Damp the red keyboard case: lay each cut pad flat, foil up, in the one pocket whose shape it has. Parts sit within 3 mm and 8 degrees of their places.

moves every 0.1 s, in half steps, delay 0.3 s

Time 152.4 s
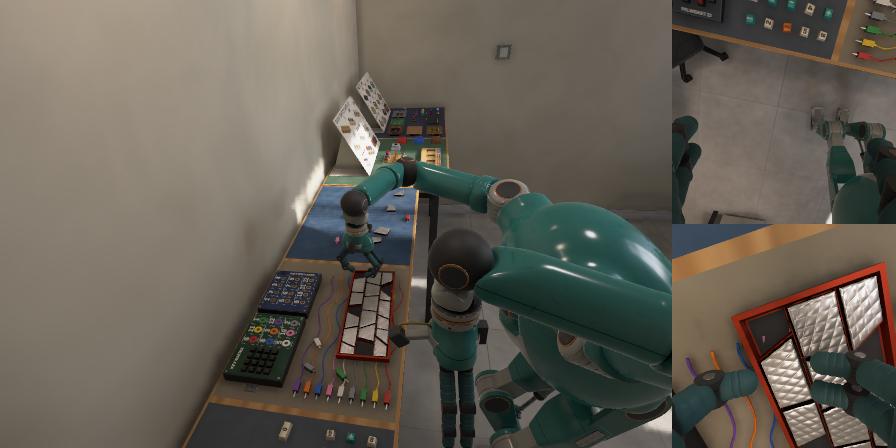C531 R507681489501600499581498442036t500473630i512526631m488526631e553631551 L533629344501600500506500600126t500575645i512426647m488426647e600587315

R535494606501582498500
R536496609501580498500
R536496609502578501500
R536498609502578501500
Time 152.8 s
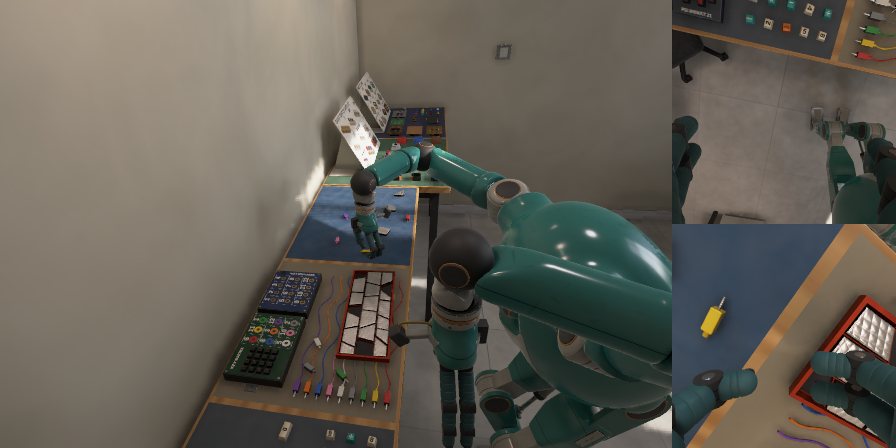C531 R514678510500600498530498405036t500473630i512526631m488526631e571625564 L533629344500600500506500600126t500575645i512426647m488426647e600587315

R536500609500576500500
R537502612500576500500
R537504612501576498500
R535504611503576499500
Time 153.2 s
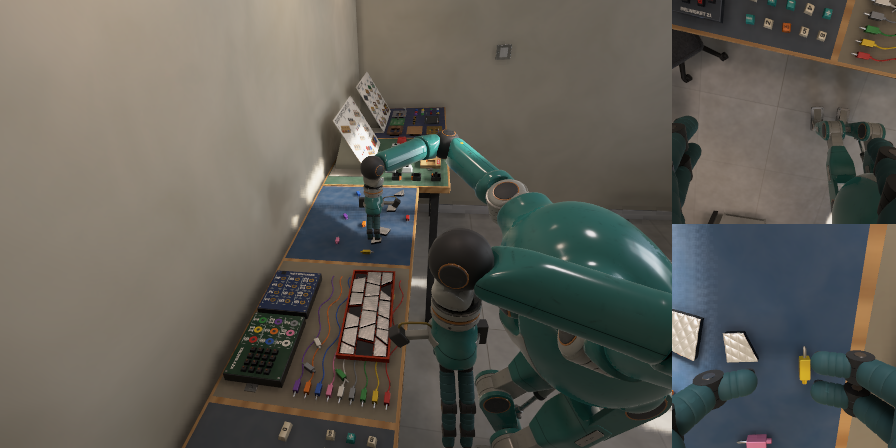C531 R522678534499600498472498404036t500473630i512526631m488526631e591619570 L533629344500600500506500600126t500575645i512426647m488426647e600587315

R535506611502578501500
R536508609502578501500
R537510607502578501500e536492498
R533512606502580501500
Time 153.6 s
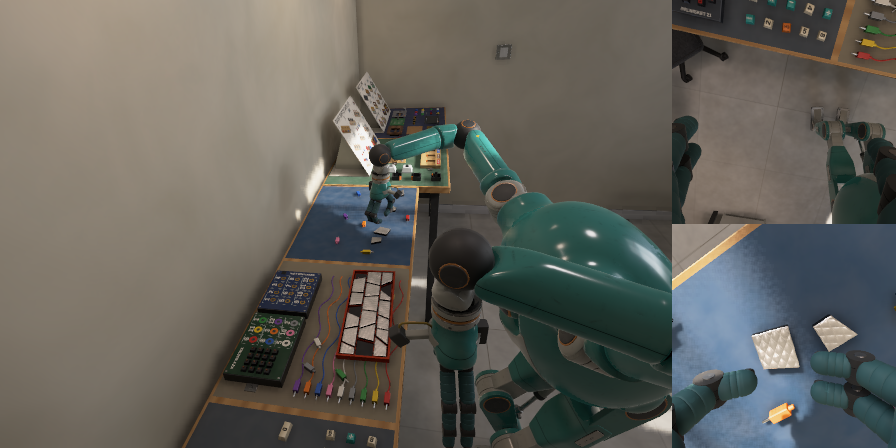C531 R529679558499600498424498435036t500473630i512526631m488526631e605613571 L533629344500600500506500600126t500575645i512426647m488426647e600587315

R531518600502584501500
R530524591501582498500
R521526563501562498500
R510524533502536501500
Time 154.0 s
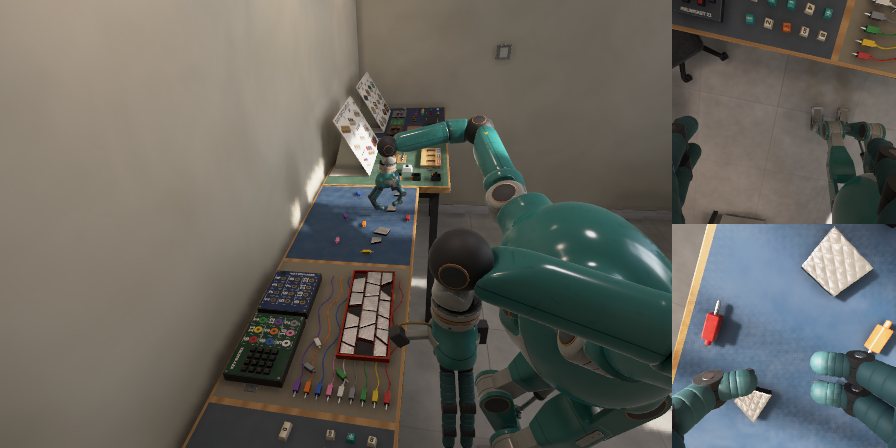C531 R536681581497600500401497489036t500473630i512526631m488526631e611612570 L533629344501600500506500600126t500575645i512426647m488426647e600587315

R504514511502516501500
R503504503
hold
hold
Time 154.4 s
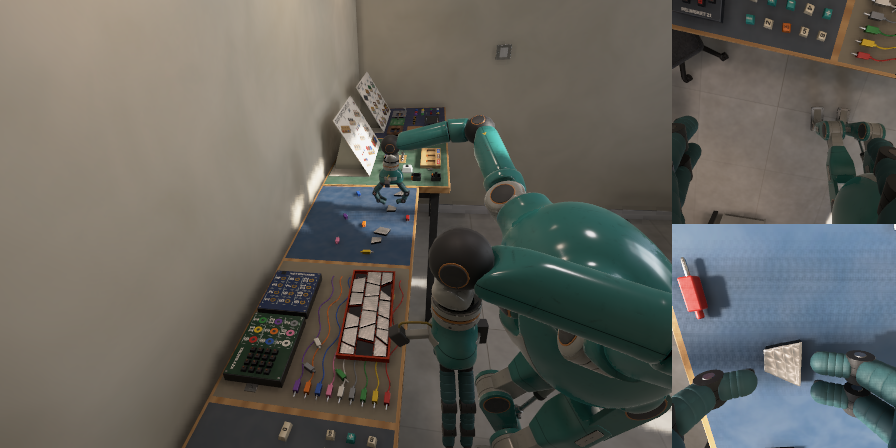C531 R540686593498600500404498529036t500473630i512526631m488526631e611612570 L533629344500600500506500600126t500575645i512426647m488426647e600587315

R500512500500500500500
R500524500
R500528500
R499524502
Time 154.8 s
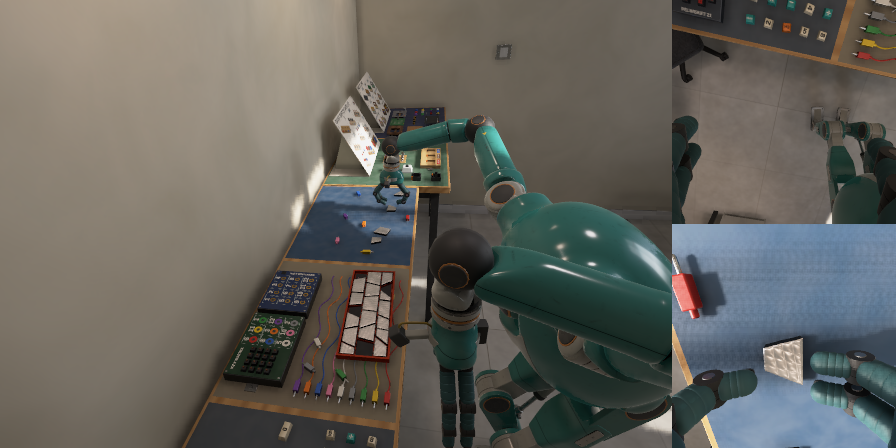C531 R541687593498600501405498530036t500473630i512526631m488526631e611612570 L533629344500600500506500600126t500575645i512426647m488426647e600587315

R500514500
hold
R500500500
Rt500505500i500495500m500496500
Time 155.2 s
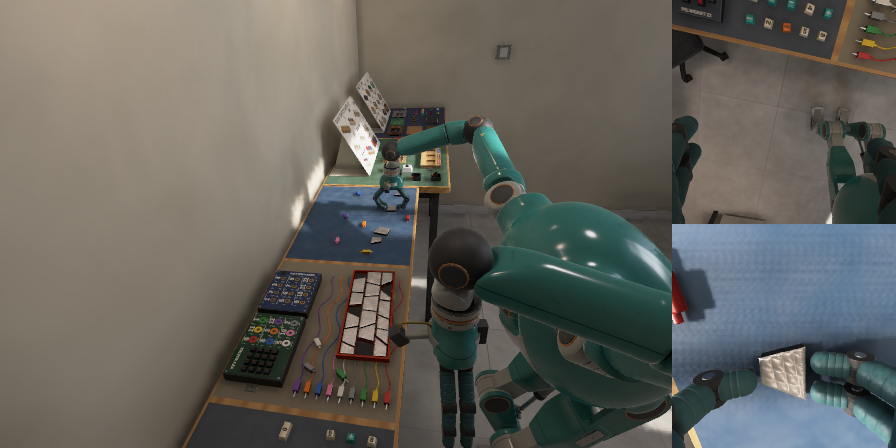C531 R540692593498600500405498530036t500473630i512526631m488526631e610613570 L533629344501600499506500600126t500575645i512426647m488426647e600587315

Rt500506500m500495500
Ri500495500m500495500
Ri500495500m500495500
Rt500498499i500499499m500499499
Rt500500499i500498499m500498499
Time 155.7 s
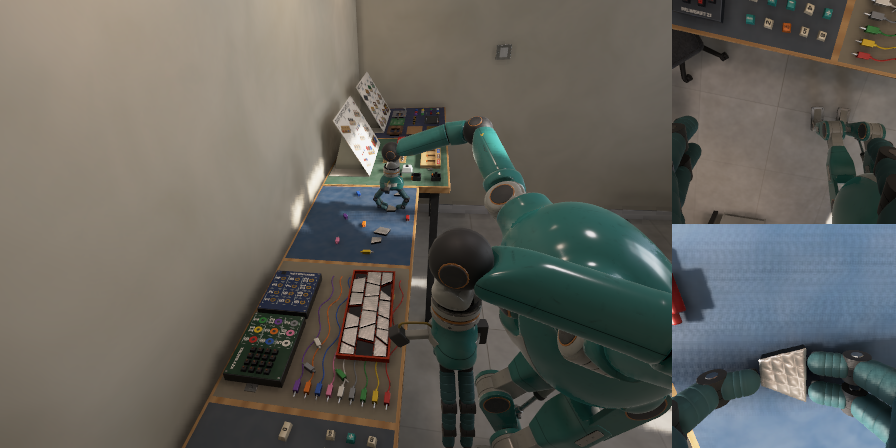C531 R540692594498600501405498530028t500477630i512522631m488523631e610613570 L533629344500600500506500600126t500575645i512426647m488426647e600587315

Rt500501498
Rt500503499i500497499m500497499
hold
hold
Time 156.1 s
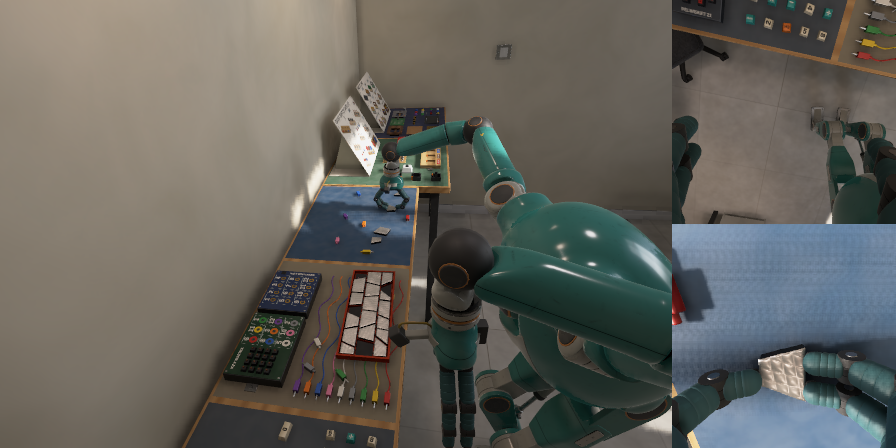C531 R540692594498600501404498530027t500476629i512521630m488521630e610613570 L533629344501600500506500600126t500575645i512426647m488426647e600587315

R499486497500492500500t500504499i500497499
R497470488500478500500
R487462460500448500500
R478462430500422500500
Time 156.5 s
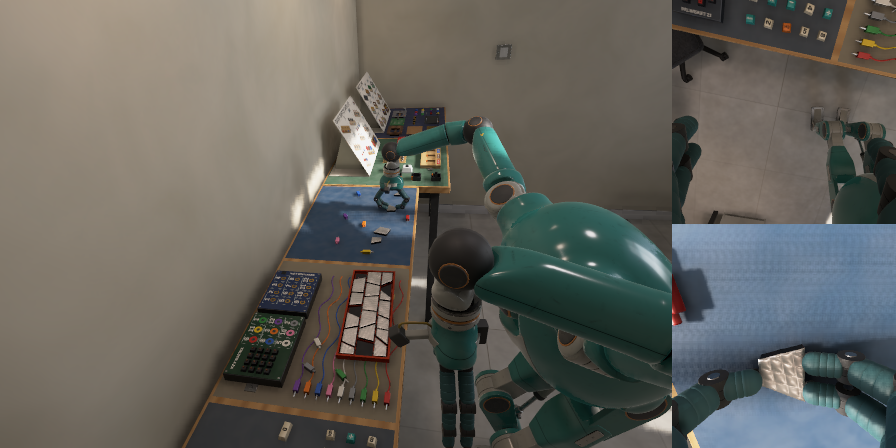C531 R540691593498600500404498527027t500476630i512520630m488520630e610612570 L533629344501600499506500600126t500575645i512426647m488426647e600587315

R472468408498414499500
R469478395498416499500
R466486387498420499500
R465488385500422500500
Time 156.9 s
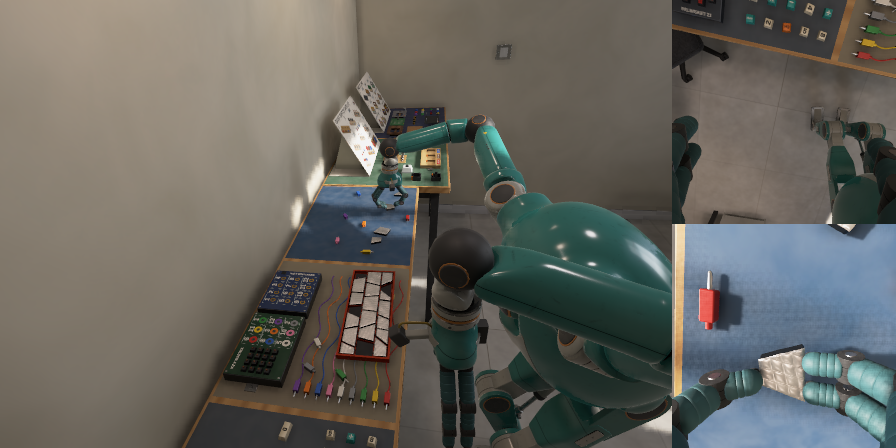C531 R536683580498600500402498478027t500477630i512520630m488520630e611611570 L533629344501600499506500600126t500575645i512426647m488426647e600587315

R465490383498426499500
R465492383498428499500
R463496382498430499500
R464498380498432499500e419528491
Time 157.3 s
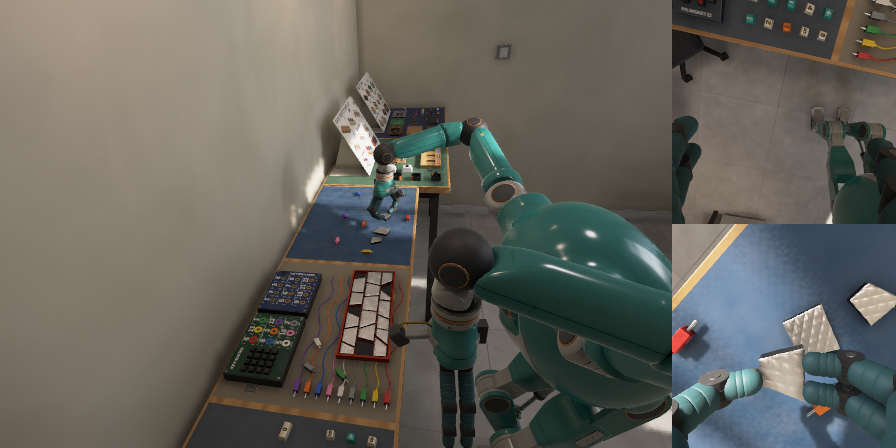C531 R529681555499600499431498428027t500477630i512520630m488520630e603615571 L533629344501600499506501600126t500575645i512426647m488426647e600587315

R462498379498432499500e411526484
R462496379498432499500
R464500380498432499500
R462500379497432501500
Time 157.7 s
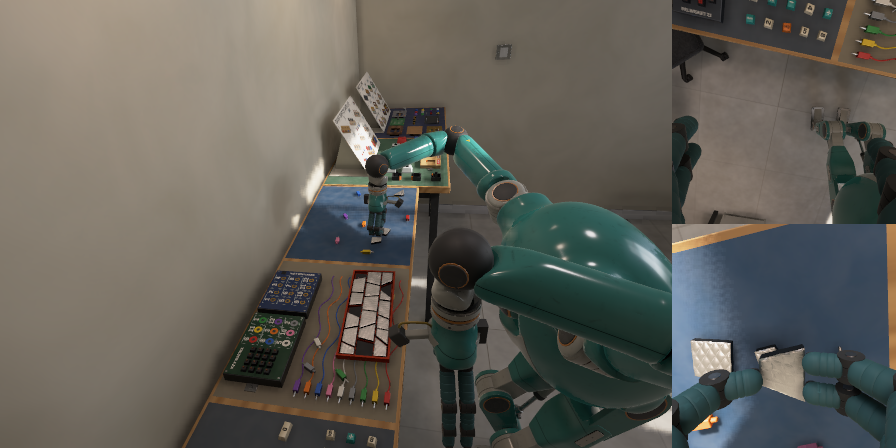C531 R522680529500600498476498403027t500477630i512520630m488520630e586621569 L533629344501600499506501600126t500575645i512426647m488426647e600587315

R462502379497432501500
R464502380500432500500e400524433
R464504380500432500500e405516422
R464506380497430501500e413516415
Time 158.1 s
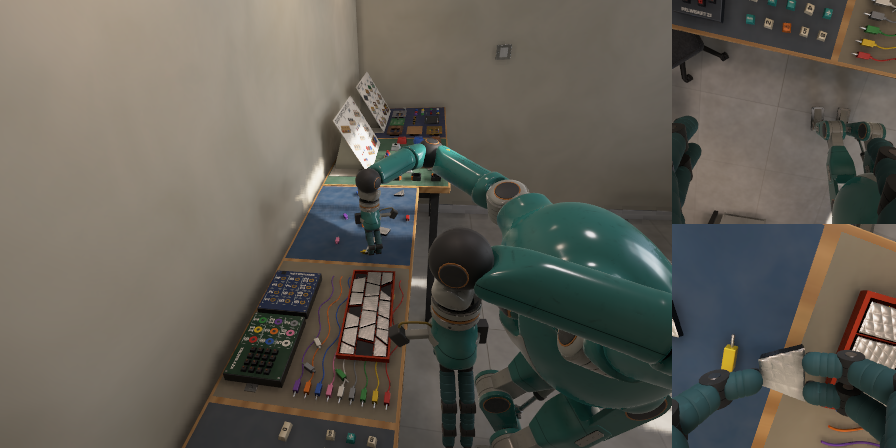C531 R514680503501600498527498404027t500477630i512520630m488520630e564627559 L533629344500600499506501600126t500575645i512426647m488426647e600587315

R466508381497428501500e421516410
R465510383497426501500
R466514387500422500500
R469518395500424500500
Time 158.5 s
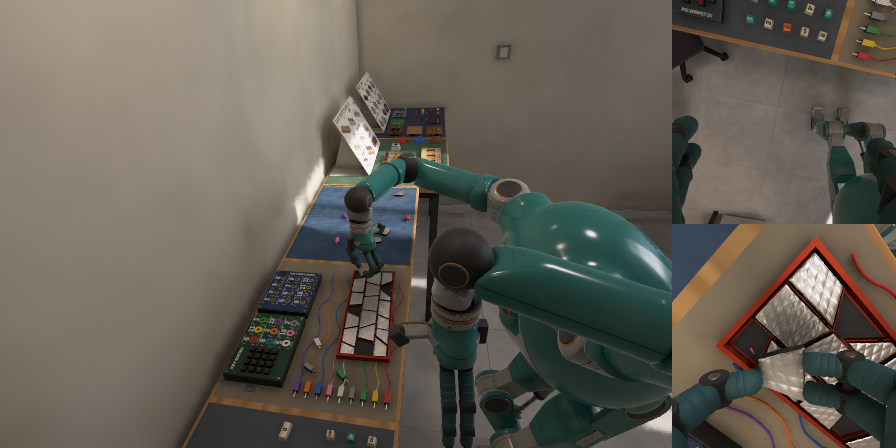C531 R506681477502600499572498430027t500477630i512520630m488520630e545631541 L533629344500600499506501600126t500575645i512426647m488426647e600586315

R480520426497442501500
R489520460497462501500
R495514487499482502500
hold
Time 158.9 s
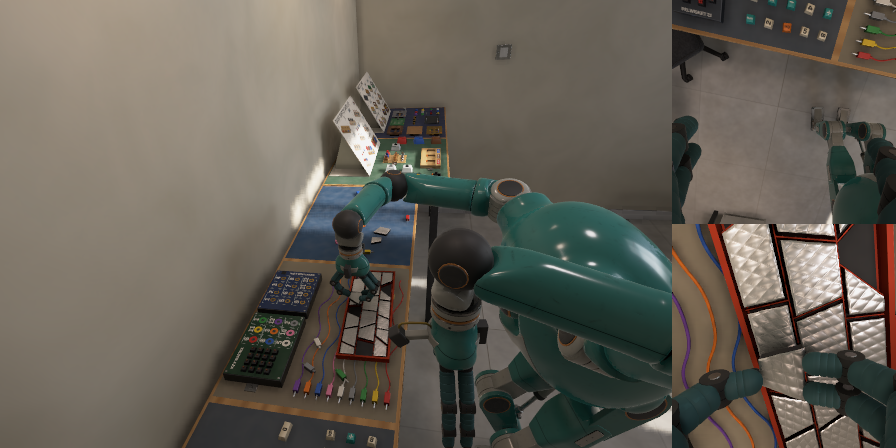C531 R500684456502600500597498475027t500477630i512520630m488520630e534635522 L533629344501600499506501600126t500575645i512426647m488426647e600586315

hold
hold
hold
R502506501500498500500
R503512499
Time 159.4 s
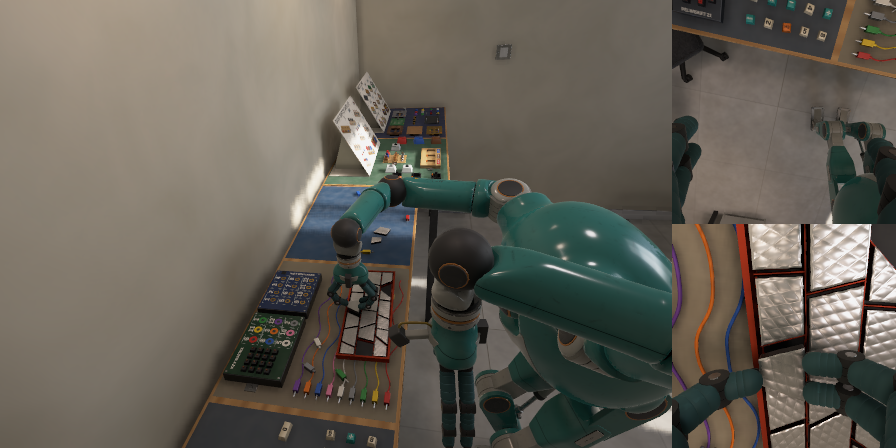C531 R499686454502600500599498483027t500477630i512520630m488520630e533636520 L533629344500600500506500600126t500575645i512426647m488426647e600587315

R503514499
R501514498t500503498i500498500m500498500
Rt500501499i500499500m500499500
Rt500499500i500501500m500501500
R499500502t500497500i500502499m500502499
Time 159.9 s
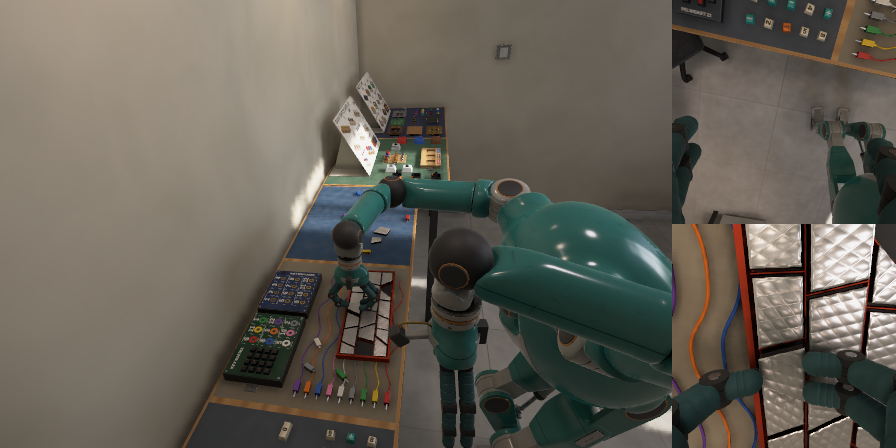C531 R500688454502600500599498484027t500477630i512520630m488520630e533637521 L533629344500600500506500600126t500575645i512426647m488426647e600587315

Rt500497500i500503499m500503499
Rt500498500i500503500m500503500
hold
hold
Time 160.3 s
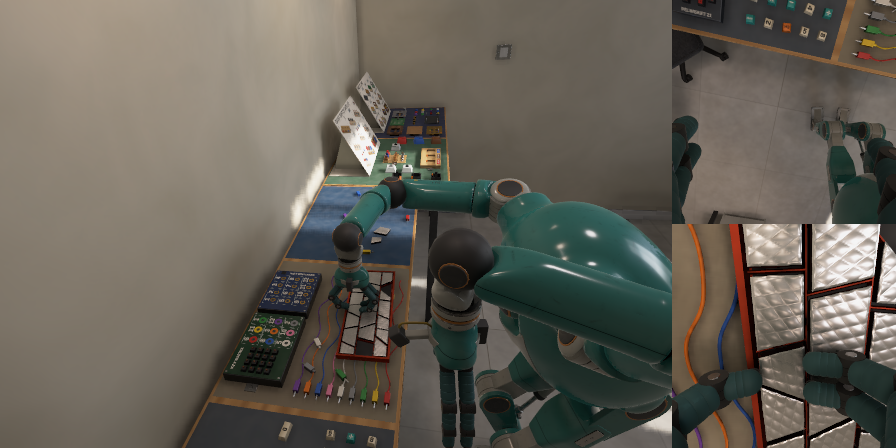C531 R500689454502600500599498484029t500475630i512521630m488521630e533638521 L533629344500600500506500600126t500575645i512426647m488426647e600587315

hold
Ri500501500
hold
Rt500501500
hold
R500498500t500499500i500502500m500502500
R501486503500508500500
R501470507500522500500
R507462525500552500500e509472524
